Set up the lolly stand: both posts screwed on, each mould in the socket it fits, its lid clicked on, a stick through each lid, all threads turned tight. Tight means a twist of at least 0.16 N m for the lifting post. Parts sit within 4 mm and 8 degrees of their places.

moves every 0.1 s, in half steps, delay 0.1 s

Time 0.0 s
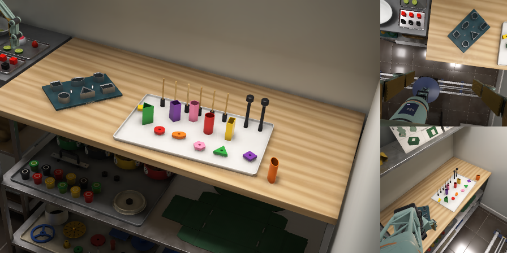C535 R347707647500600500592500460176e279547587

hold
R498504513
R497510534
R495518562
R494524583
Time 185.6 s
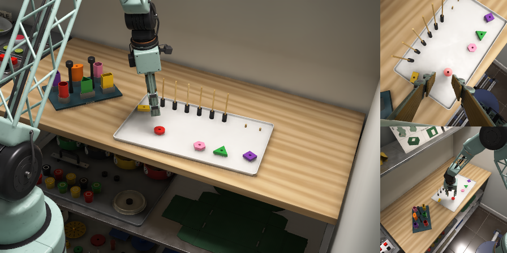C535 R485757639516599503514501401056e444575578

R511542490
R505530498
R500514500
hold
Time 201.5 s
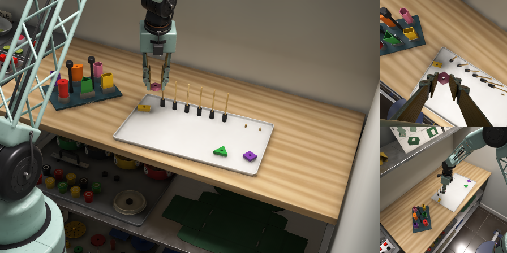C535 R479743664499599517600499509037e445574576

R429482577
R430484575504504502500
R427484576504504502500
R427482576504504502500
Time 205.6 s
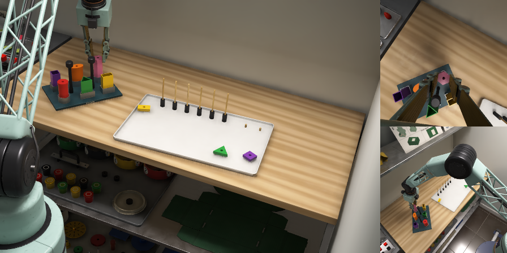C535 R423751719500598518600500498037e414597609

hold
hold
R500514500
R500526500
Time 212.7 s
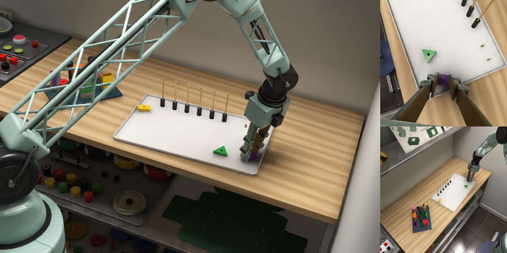C535 R568775606488598514575500566034e512604553

R494448504500502500500
R472428513498508499500
R448432526496516500500
R426442536496522500500
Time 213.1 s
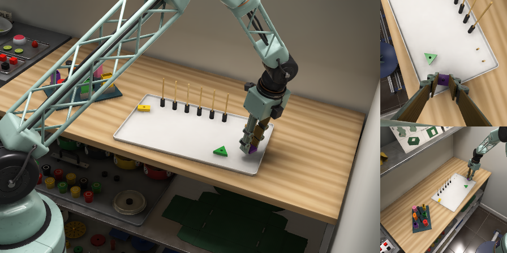C535 R565766607489598514577500564034e506597552

R415456544496524500500
R409470548496526503500
R407472547496528503500
R407476547497526501500
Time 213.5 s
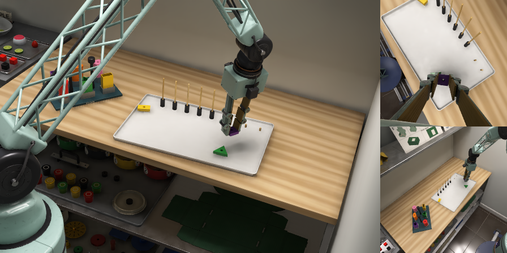C535 R547756616493599513587500549034e491585555

R405476546497526501500
R406480546498526504500
R406478546498526504500
R407480547499526502500
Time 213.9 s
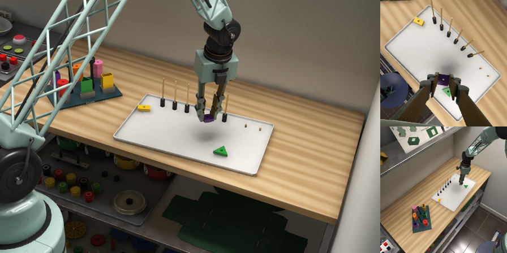C535 R527750626496599512596500529034e475578560

R406480546499528502500
R406482546499528502500
R405484546499526502500
R405484546501526503500
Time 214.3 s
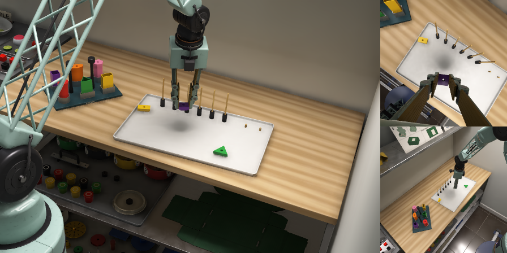C535 R506746636500599512600499508034e461573565

R404484546501526503500
R405484544501526503500
R404484546501526503500
R404486546501526503500
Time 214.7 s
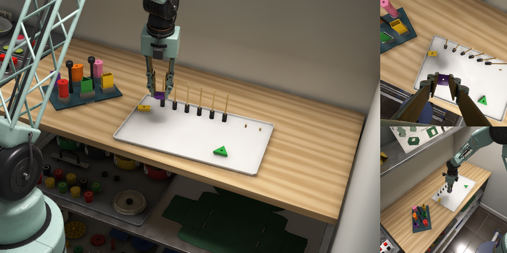C535 R485743646503599511599499488034e446569568

R404486546499526502500
R406484546502528501500
R405484546502528501500
R406482546502526501500
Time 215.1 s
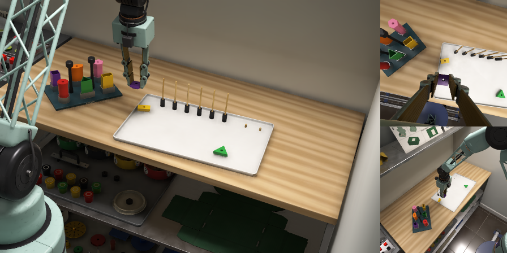C535 R464739656506599510594498467034e432568572

R405482548502526501500
R406484549504526502500
R406484549504526502500
R406484549504526502500
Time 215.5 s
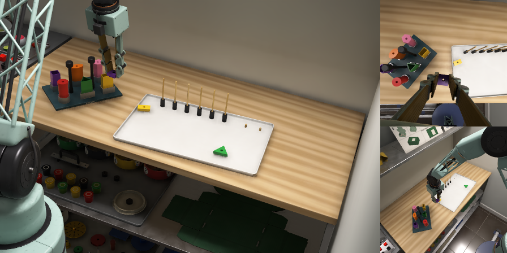C535 R443735666509599510586497448034e419568576

R405486548504526502500
R406488551504526502500
R406490551504526502500
R406494551504526502500
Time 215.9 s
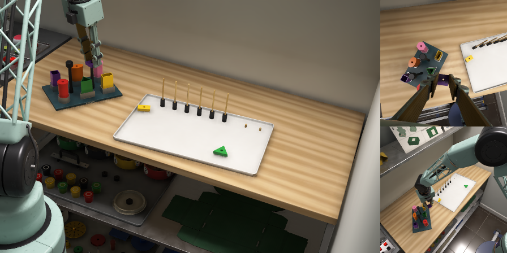C535 R422732677512599509573498432034e407570581

R406498551504526500500
R407506552504526500500
R410516551504526500500
R421532547504518500500
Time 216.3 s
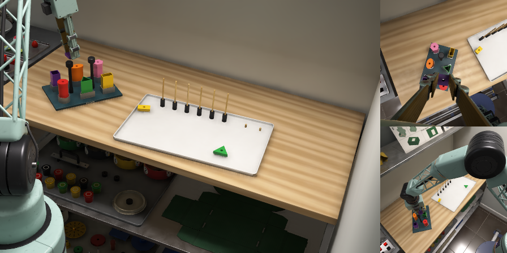C535 R402731688515599508557498418034e395576588

R435542540504510500500
R455550530505504503500
R471556520
R486552511
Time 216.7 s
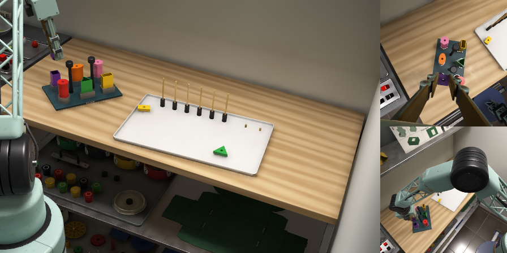C535 R387740697517598507548498412034e386585597

R494544504
R500532500
R500522500
R500512500
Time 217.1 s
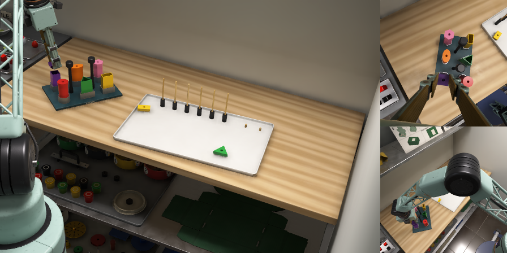C535 R385750698516598509549500413034e384590602

hold
hold
R501508498
R501518498
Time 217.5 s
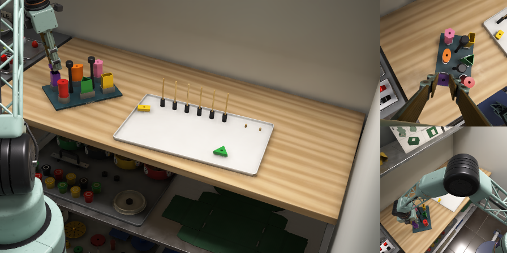C535 R385751698516598509549500413034e384590602

R500524500
R500522500
R500520500
R501520498
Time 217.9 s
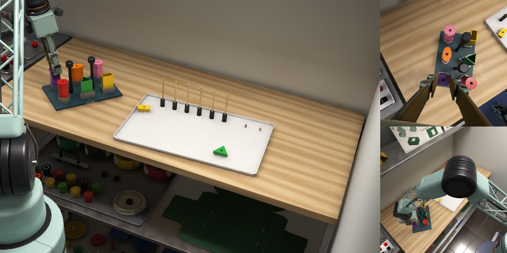C535 R385756698516598509549500413034e384593604

R501522498
R501526498
hold
R501526498
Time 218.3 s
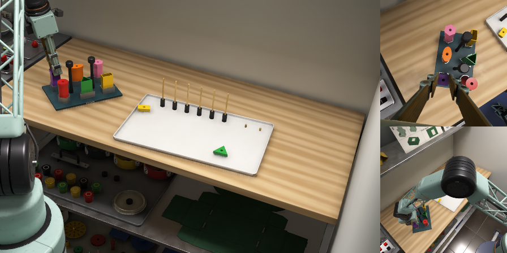C535 R385756698516598509549500413034e384593605

hold
hold
R501510498
R501494498
R501482498
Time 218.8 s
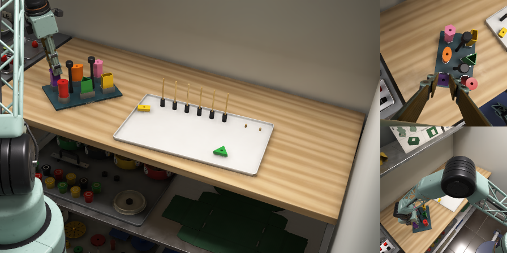C535 R385756698516598509549500413034e384593605

R500472500
R500476500
R500486500
R500494500
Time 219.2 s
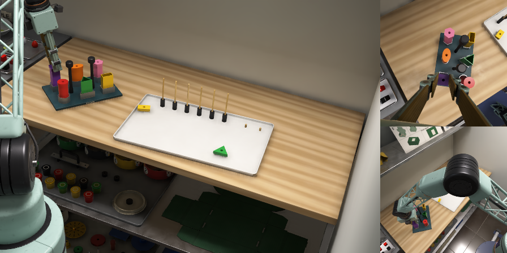C535 R385751698516598509549500413034e384591602

hold
hold
R500512500
R500526500
R499528502
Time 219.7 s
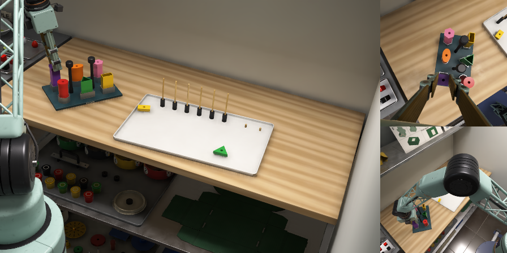C535 R385752698516598509549500413034e384591603

R500518500500500500511
hold
hold
R500500500
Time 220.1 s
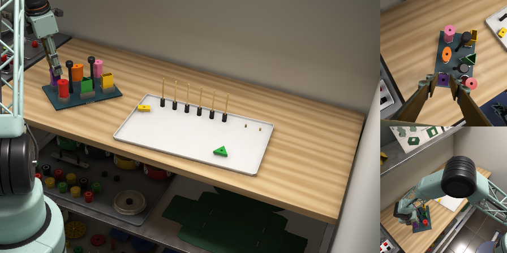C535 R385756698516598509549500413045e384593605

hold
hold
R501476498
R503450493
R516426475
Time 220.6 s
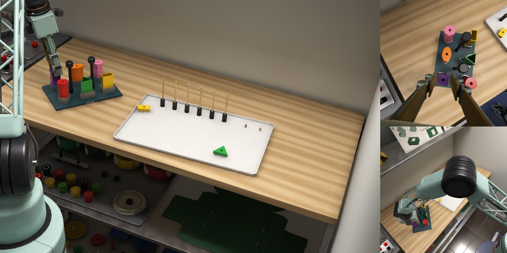C535 R385755698516598509549500413045e384592604

R530420459
R550428444
R568446439498500499510
R583470440
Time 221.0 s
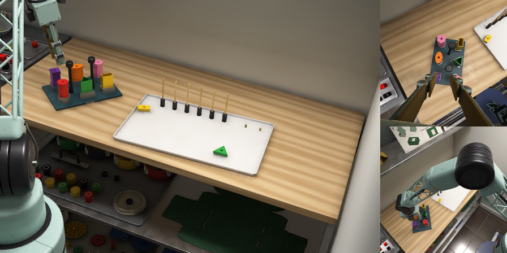C535 R391738690516598510549501413045e389579591

R590484440496498500500
R593496442496496500500
R596502446496496498500
R598508446496496498500
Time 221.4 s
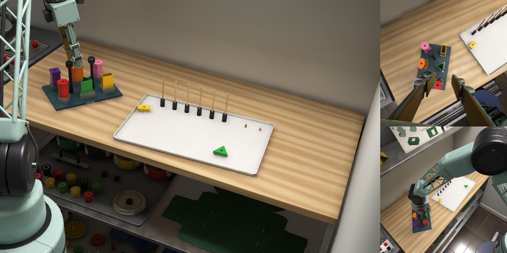C535 R410734677515598510551501414055e400571581

R597510448
R597512448499498497500
R595512447499496497500
R597512448
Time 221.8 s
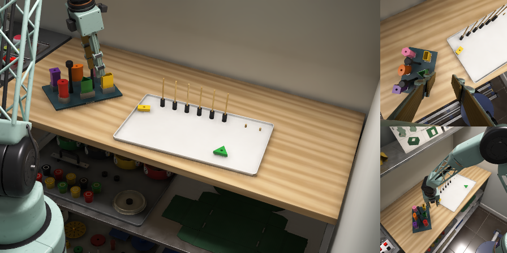C535 R431736666514598510553501415055e411567576

R598514451497498496500
R596514450497496496500
R594512449
R596514450499496497500
